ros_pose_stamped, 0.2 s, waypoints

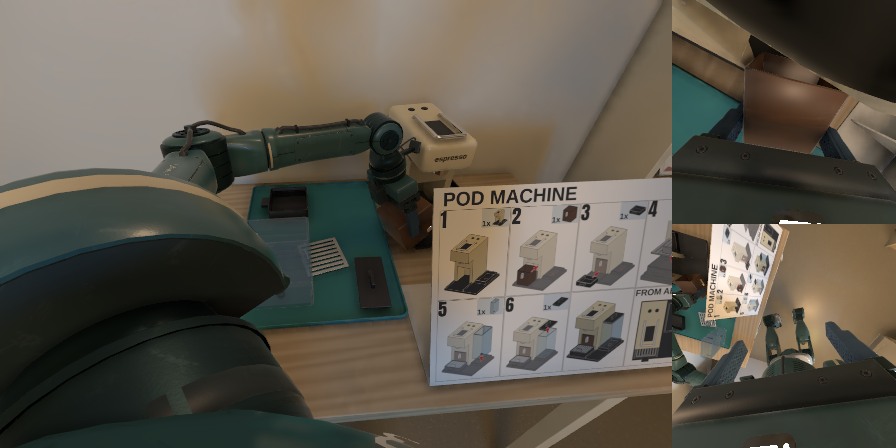R 411 -64 552, 0 0 -100, 0 -100 0, 110. L 522 379 62, 23 -17 -96, -22 -97 12, 88. Base. Head 50 41. Camera 83 65 506, 48 58 -66, 77 -64 0
right_pose: {position: {x: 0.4113, y: -0.0639, z: 0.5517}, orientation: {x: -1.000, y: 0.000, z: -0.001, w: 0.001}}
right_gripper: {position: 0.1100}
left_pose: {position: {x: 0.5224, y: 0.3786, z: 0.0623}, orientation: {x: 0.984, y: -0.104, z: 0.126, w: 0.075}}
left_gripper: {position: 0.0876}
base: {forward: 0.0000, left: 0.0000, turn_left: 0.000}
head: {pan: 0.880, tilt: 0.720}

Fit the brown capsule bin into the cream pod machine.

right_pose: {position: {x: 0.4114, y: -0.0639, z: 0.5517}, orientation: {x: -1.000, y: 0.000, z: 0.000, w: 0.001}}
left_pose: {position: {x: 0.5197, y: 0.3769, z: 0.0713}, orientation: {x: 0.984, y: -0.104, z: 0.126, w: 0.075}}
left_gripper: {position: 0.0740}
base: {forward: 0.0001, left: 0.0000, turn_left: 0.000}
